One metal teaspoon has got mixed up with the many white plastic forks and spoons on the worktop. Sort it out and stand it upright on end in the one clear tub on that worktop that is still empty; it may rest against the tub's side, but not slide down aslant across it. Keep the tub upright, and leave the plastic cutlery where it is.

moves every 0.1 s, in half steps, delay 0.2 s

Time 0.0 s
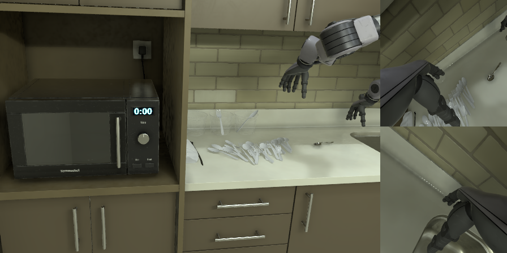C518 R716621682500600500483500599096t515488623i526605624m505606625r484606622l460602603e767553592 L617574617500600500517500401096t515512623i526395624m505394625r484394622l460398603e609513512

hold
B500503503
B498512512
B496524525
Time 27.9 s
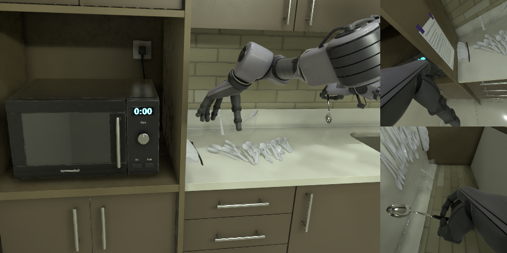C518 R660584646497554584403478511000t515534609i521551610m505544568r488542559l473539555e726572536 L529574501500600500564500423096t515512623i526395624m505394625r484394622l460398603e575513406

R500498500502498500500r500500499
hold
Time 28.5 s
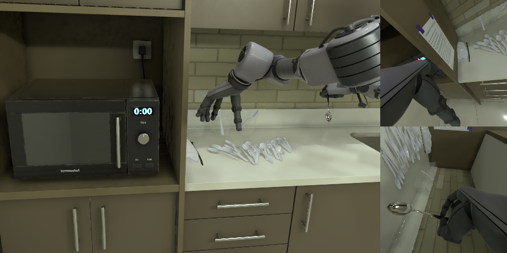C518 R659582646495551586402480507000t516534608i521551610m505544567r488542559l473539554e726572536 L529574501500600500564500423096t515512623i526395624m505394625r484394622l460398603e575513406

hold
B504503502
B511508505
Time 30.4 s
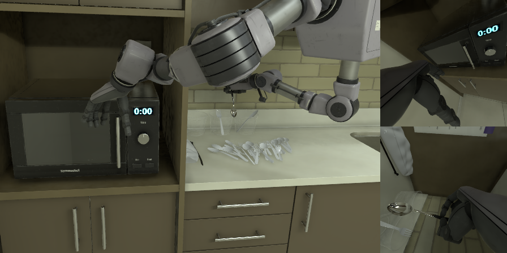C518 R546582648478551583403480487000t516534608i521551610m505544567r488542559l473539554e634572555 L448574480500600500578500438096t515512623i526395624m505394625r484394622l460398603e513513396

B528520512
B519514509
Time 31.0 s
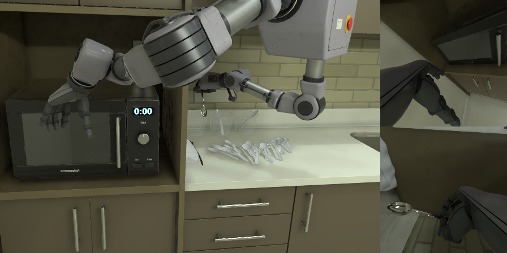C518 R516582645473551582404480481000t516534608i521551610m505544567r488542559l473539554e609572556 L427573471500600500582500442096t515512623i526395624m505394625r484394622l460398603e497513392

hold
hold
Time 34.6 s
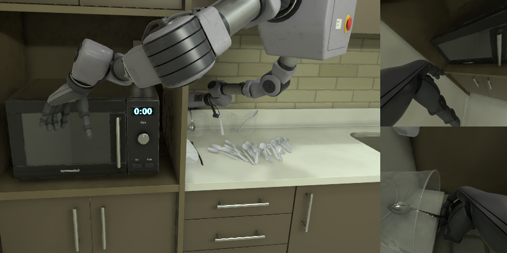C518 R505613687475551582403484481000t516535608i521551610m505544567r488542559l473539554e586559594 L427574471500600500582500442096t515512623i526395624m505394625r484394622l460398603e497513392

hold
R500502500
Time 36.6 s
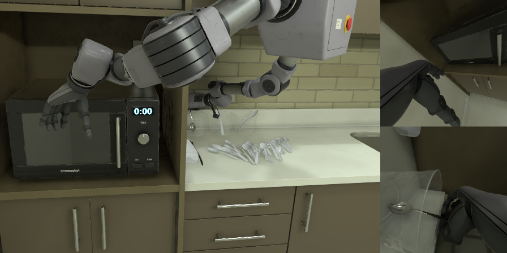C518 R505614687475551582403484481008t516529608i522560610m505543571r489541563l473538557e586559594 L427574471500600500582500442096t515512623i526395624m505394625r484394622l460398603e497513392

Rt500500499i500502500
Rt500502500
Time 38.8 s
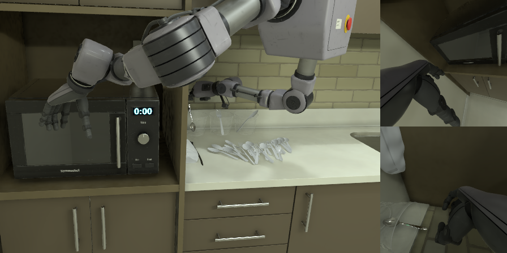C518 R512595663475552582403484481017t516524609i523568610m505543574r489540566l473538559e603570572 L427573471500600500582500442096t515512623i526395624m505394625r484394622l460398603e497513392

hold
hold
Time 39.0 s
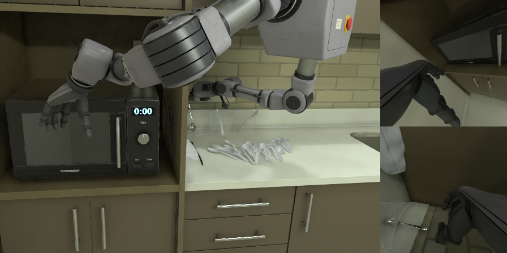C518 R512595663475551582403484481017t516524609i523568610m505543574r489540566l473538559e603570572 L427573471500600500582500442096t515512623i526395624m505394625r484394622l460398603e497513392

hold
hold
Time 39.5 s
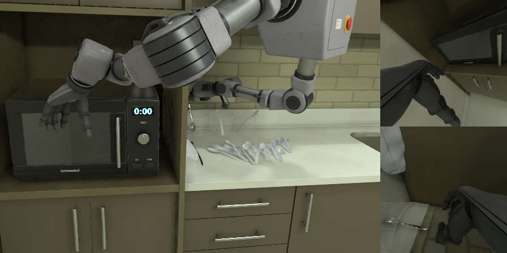C518 R512595663475551582403484481017t516524609i523568610m505543574r489540566l473538559e603570572 L427574471500600500582500442096t515512623i526395624m505394625r484394622l460398603e497513392

done
